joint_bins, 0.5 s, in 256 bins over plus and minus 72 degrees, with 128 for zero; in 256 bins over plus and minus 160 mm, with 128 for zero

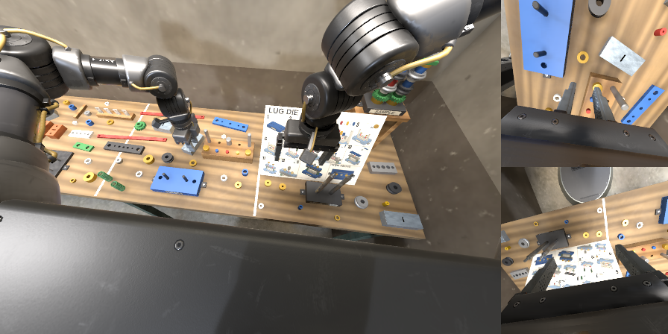R joints 122 11 -113 131 -58 14 -153, 376 -96 299, 0 0 -100, 0 100 0, 110. L joints 92 38 -112 105 -69 -3 65, 495 283 137, 0 0 -100, 100 -1 0, 32. Torso joints 871. Base. Camera 116 8 698, 48 6 -88, 12 -99 0

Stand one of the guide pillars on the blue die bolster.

129 128 128 128 128 129 128 255 125 109 127 86 131 141 108 73 125 128 128 128
